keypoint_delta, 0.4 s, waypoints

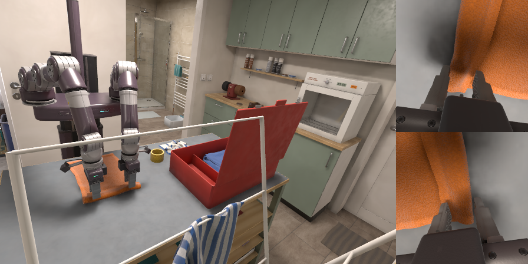R -338 582 652, 1 100 0, 61 -1 -79, 38. L -227 581 740, -1 100 1, -62 -1 78, 37. Base. Camera 1462, 5 38 92, 99 -13 0

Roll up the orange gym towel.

R503496496500501500500500500 L503497497500500498500500498
